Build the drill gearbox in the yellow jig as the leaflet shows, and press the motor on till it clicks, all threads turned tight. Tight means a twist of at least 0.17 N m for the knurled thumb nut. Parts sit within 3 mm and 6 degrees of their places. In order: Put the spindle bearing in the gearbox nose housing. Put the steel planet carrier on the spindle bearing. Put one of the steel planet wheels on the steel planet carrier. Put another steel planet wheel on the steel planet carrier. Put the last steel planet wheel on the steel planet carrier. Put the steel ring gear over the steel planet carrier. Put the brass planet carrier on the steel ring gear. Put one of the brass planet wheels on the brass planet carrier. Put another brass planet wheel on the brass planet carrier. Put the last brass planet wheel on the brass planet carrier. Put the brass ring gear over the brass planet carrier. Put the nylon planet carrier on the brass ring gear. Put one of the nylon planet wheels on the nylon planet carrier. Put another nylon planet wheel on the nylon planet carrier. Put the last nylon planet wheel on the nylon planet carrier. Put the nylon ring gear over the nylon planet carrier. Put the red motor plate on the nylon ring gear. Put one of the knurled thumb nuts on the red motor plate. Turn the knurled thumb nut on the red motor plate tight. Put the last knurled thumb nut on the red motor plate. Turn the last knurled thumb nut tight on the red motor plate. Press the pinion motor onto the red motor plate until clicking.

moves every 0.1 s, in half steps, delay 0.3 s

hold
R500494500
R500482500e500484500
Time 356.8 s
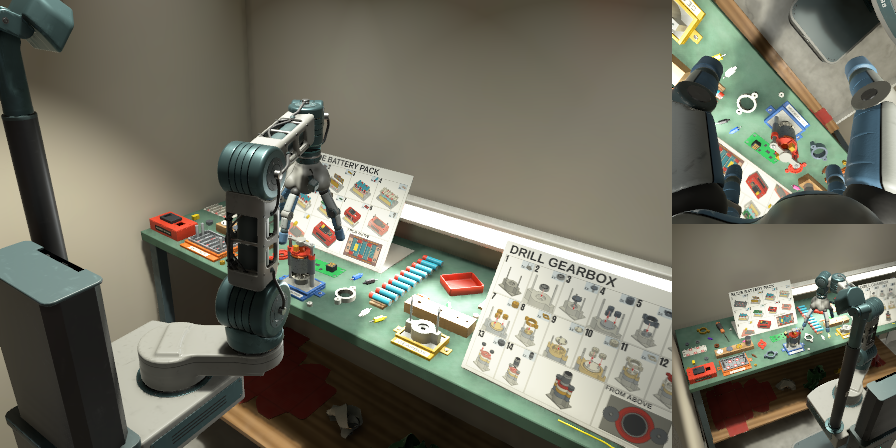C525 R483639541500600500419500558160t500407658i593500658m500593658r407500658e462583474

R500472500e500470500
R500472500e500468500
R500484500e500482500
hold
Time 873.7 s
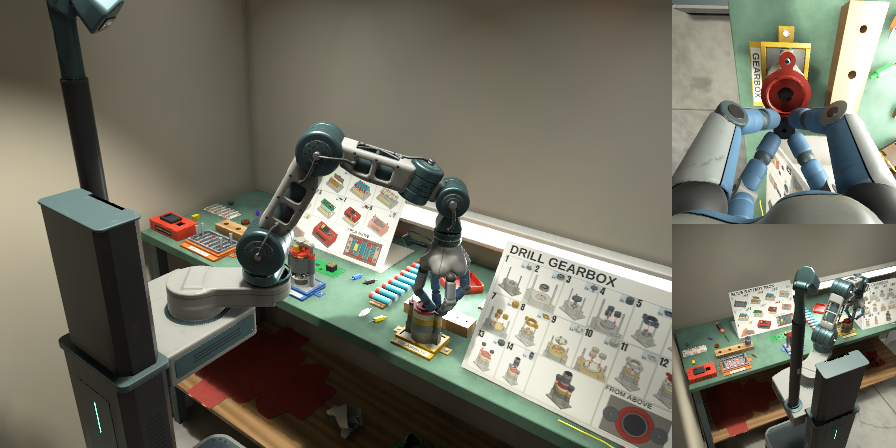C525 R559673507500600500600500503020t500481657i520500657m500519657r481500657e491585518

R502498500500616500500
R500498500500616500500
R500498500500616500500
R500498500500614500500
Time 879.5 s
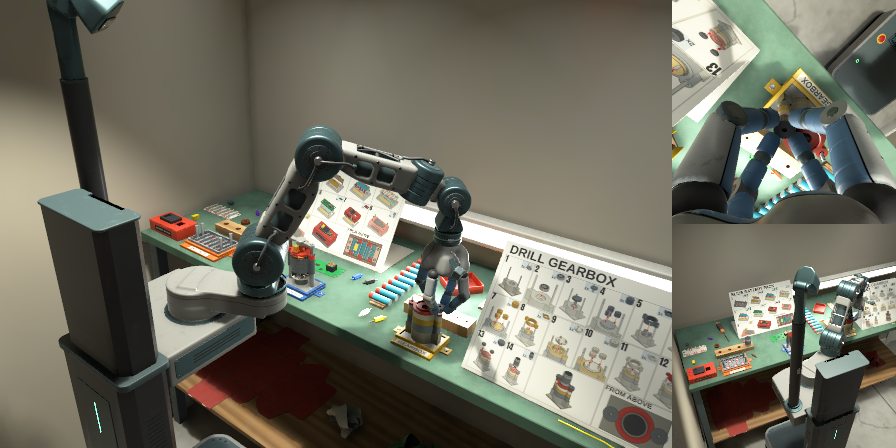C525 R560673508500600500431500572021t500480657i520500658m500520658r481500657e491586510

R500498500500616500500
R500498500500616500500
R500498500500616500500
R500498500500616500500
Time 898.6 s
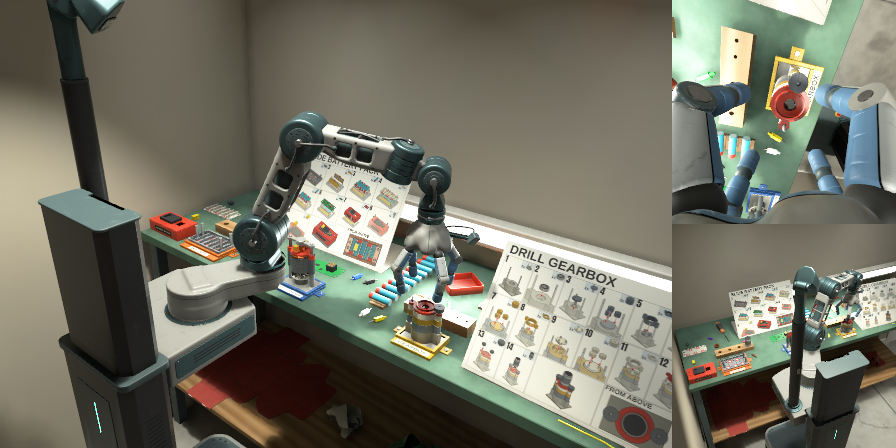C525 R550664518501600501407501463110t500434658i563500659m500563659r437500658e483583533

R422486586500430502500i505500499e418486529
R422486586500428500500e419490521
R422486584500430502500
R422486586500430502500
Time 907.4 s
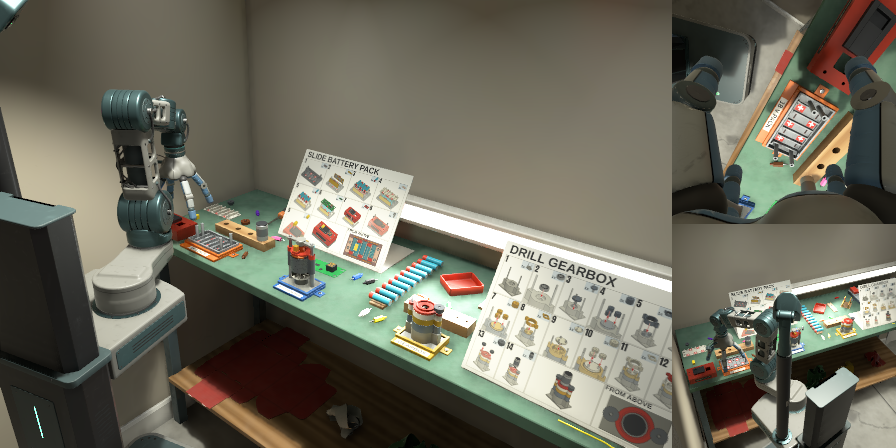C525 R386665633500600500583500556160t500407657i593500658m500593658r407500658e378577563

B525498459
R498500500 B520499467
B514499477
R496498499 B508499485
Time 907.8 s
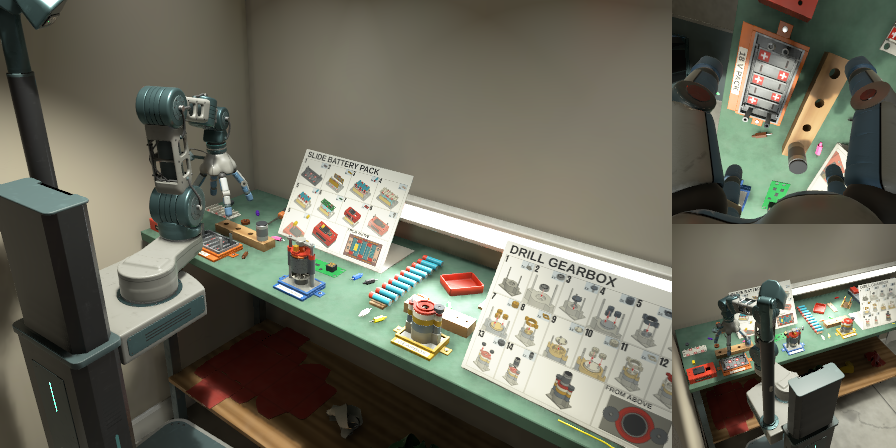C525 R414665641500600500591500540160t500407657i593500658m500593658r407500658e394577574

R496498500
hold
hold
hold
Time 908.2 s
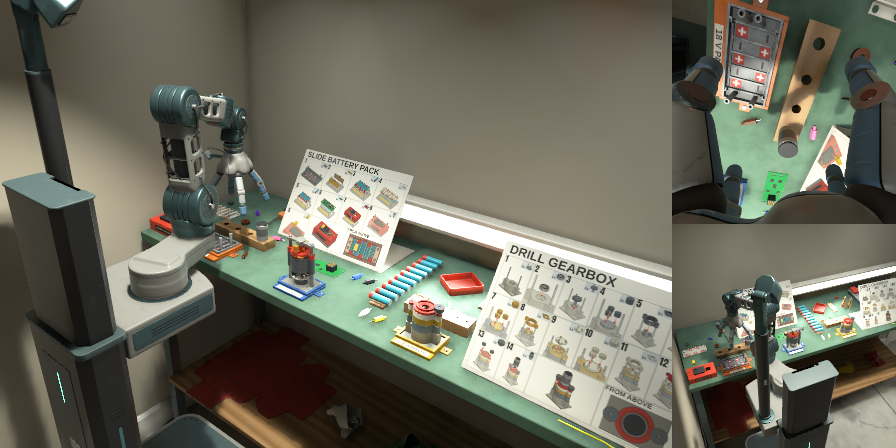C525 R423665643500600500594500535160t500407657i593500658m500593658r407500658e402577578

R500500502 B500500500
R496504516
R492512535500498500500
R490518557500496500500
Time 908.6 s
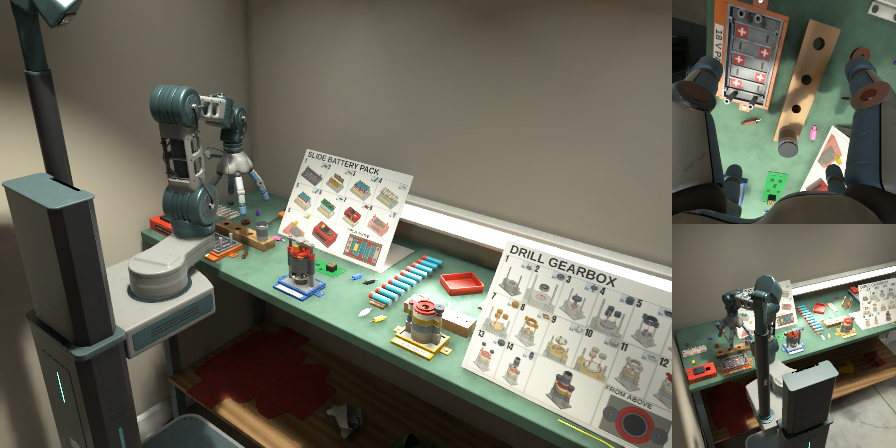C525 R423665643500600500594500535160t500407657i593500658m500593658r407500658e402577578

R486522573498494500500
R484526589498494498500
R481530599496492498500
R479532604494492495500
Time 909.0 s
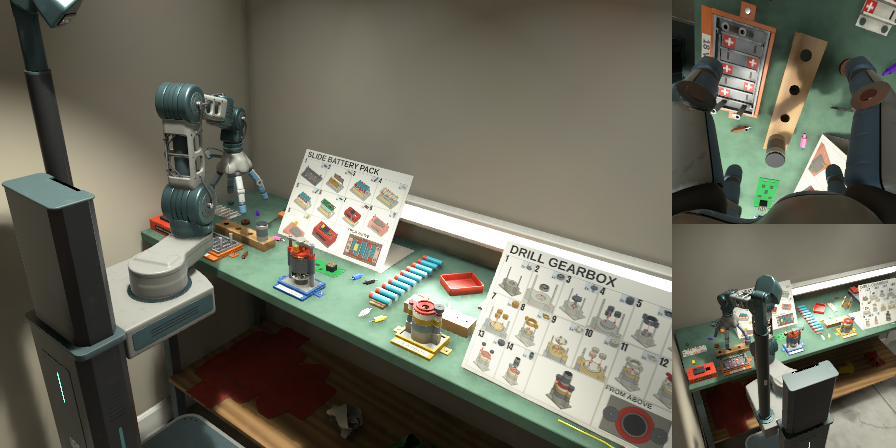C525 R421668652500600500593500537160t500407657i593500658m500593658r407500658e403577585

R479532604494492495500
R479532604494492495500
R481532605494492495500
R481530601496492498500
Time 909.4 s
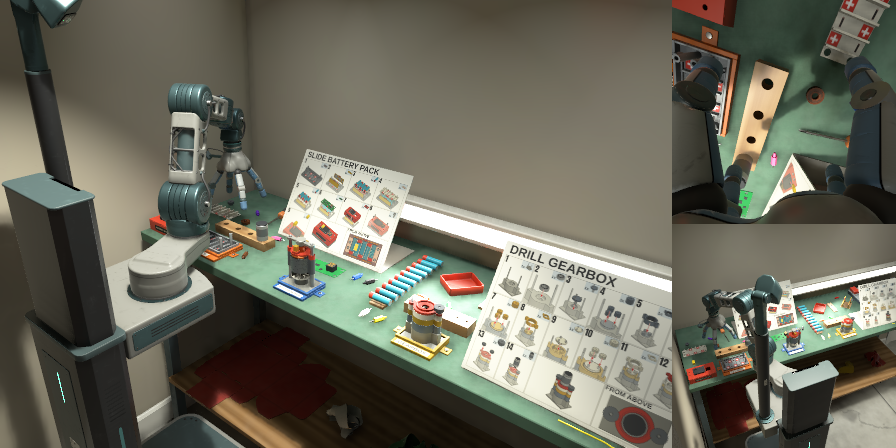C525 R417674672502600495591500541160t500407657i593500658m500593658r407500658e404581607

R482528595498492498500
R485524581500494498500
R489520569502496500500
R491514551502496500500
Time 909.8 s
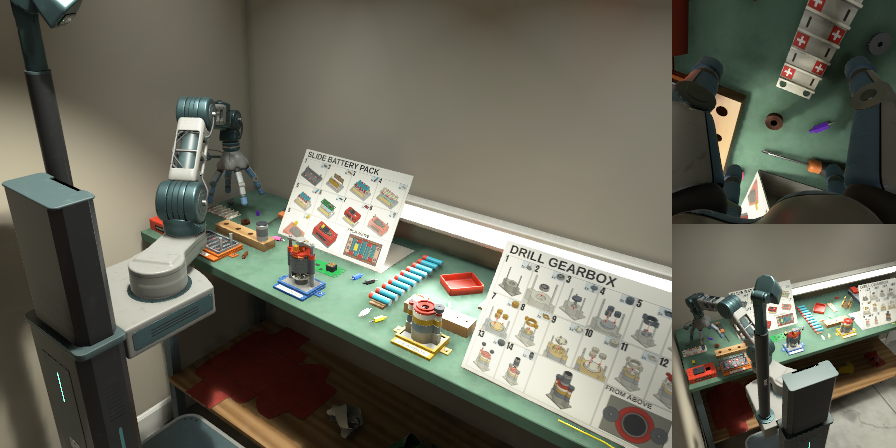C525 R413680693505599490589500547160t500407657i593500658m500593658r407500658e401594629

R496510536
R496506520
hold
hold
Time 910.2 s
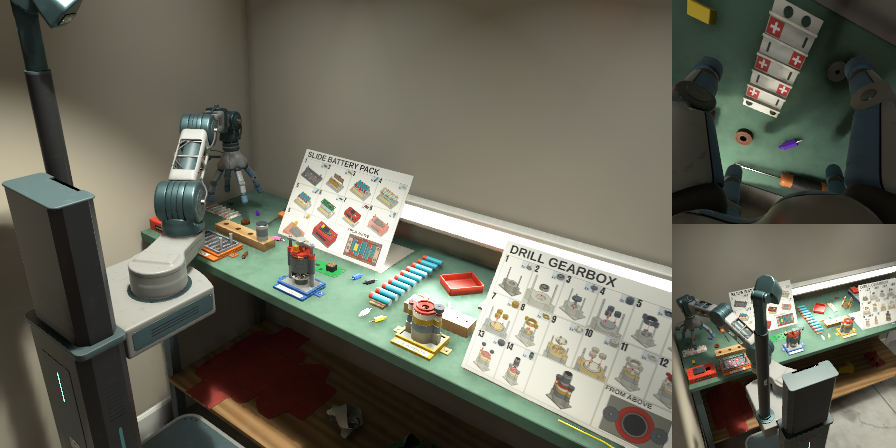C525 R411684706505599490587500549160t500407657i593500658m500593658r407500658e399609641

hold
hold
R498516502500498500500
R494532503
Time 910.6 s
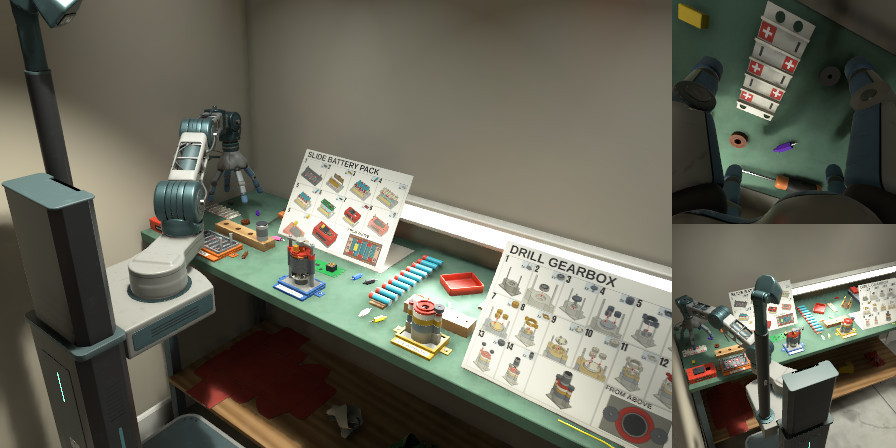C525 R410685708505599491587500549160t500407657i593500658m500593658r407500658e398613644

R496534504500498500500
R498528502
R500526500
R502526500
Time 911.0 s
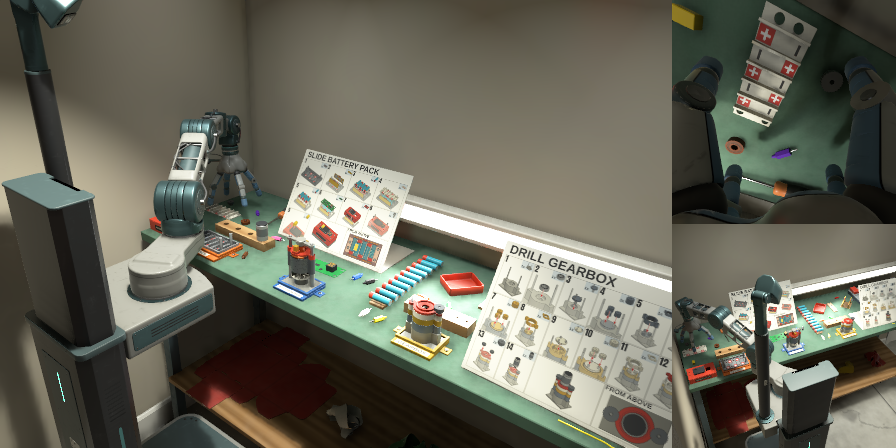C525 R410689708506599491586500550160t500407657i593500658m500593658r407500658e398614644

R502520500
R502512498
R505506494
R509502493
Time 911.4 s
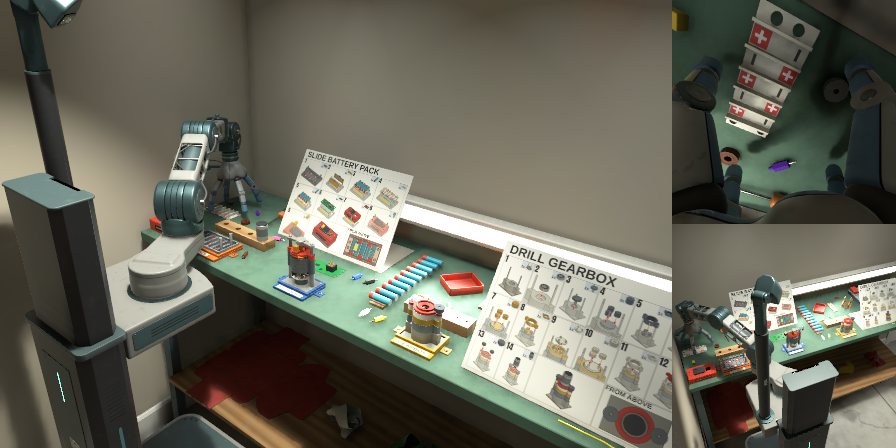C525 R409695709506599491586500551160t500407657i593500658m500593658r407500658e398615645

R515500488
R518500482
R520498482
R518498482
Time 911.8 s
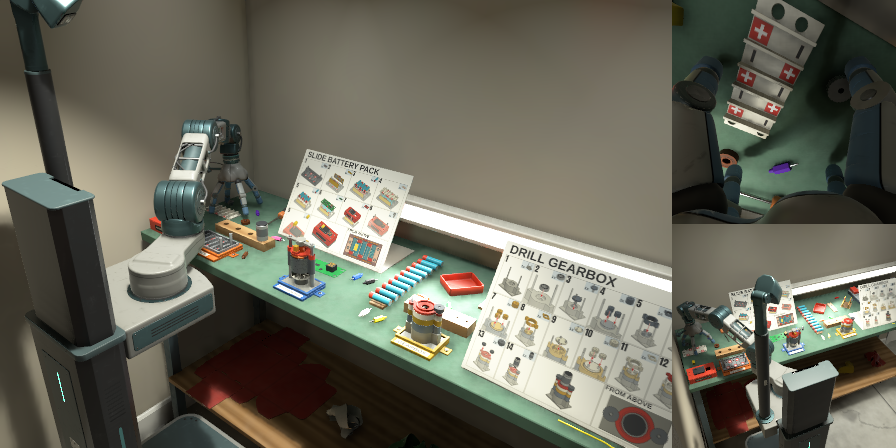C525 R411696708506599491586500551160t500407657i593500658m500593658r407500658e399614644

R520500482
R520500480
R520500480
R518500484
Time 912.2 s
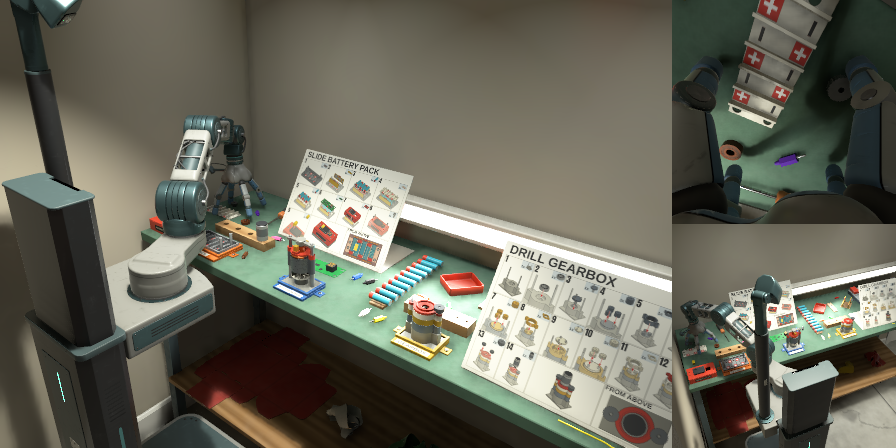C525 R415696704506599491586500551160t500407657i594500657m500593658r407500658e402610642

hold
R502498498
R496494504
R493486505
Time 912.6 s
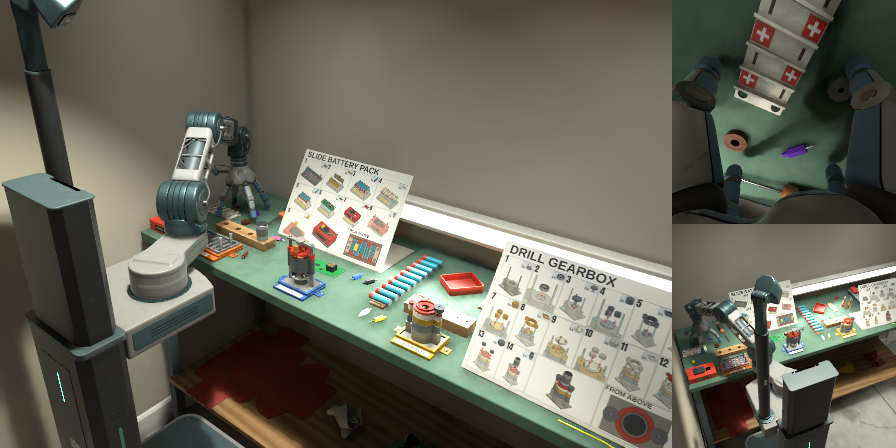C525 R419696700505599491586500551160t500407657i594500657m500593658r407500658e404607639

R494478503
R496472502
R498468502
R498466502
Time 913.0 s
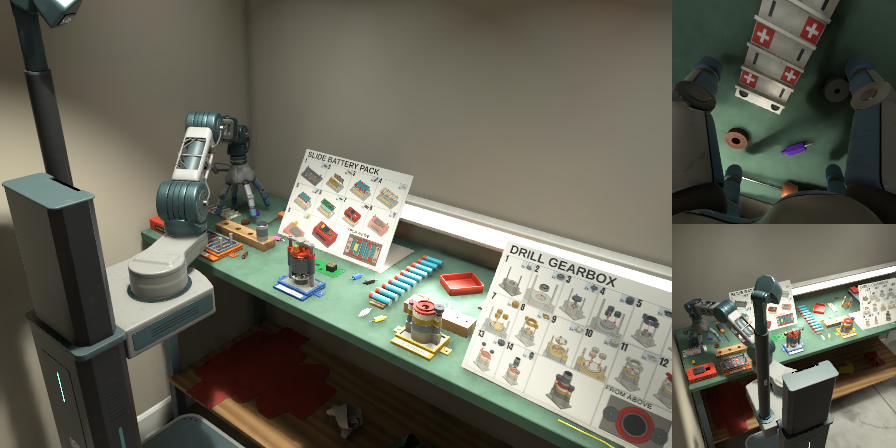C525 R418694701505599491586500551160t500407657i594500658m500593658r407500658e404607639

R498478502
hold
hold
R500500502500498500500t500506500i494500500m500494500r506500500
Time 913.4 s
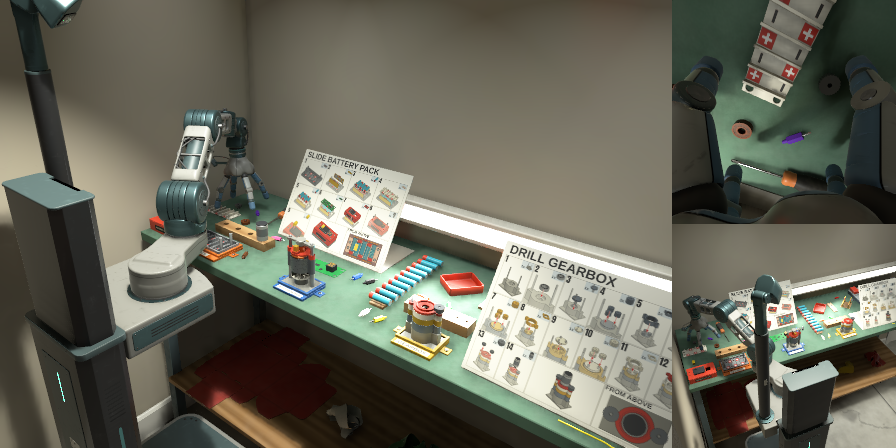C525 R417687701505599491586500551160t500407657i594500658m500593658r407500658e403605638

R500498502500494500500t500512500i488500500m500488500r512500500
R500498504500492502500t500512500i489500500r511500500
R498498504500490502500t500511499i489500499m500490499r511500499
R497498506500488502500t500511499i489500499m500490499r511500499
R495498506498486500500t500512500i489500500m500489500r511500500
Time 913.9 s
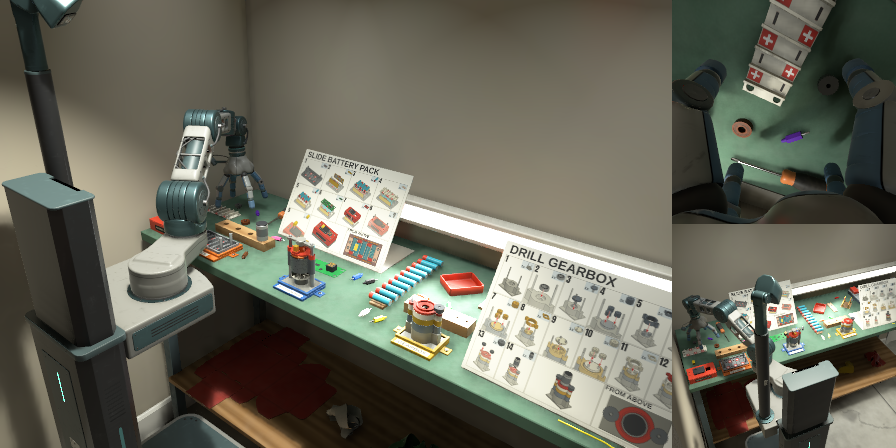C525 R417687702506599491585500552155t500413658i588500658m500587658r412500658e403605638

R497498506498486500500t500513500i488500500m500489500r512500500
R497498508500484502500t500513500i488500500m500488500r512500500
R497496506500486502500t500512500i488500500m500489500r512500500
R497496506500486502500t500512500i488500500m500489500r512500500
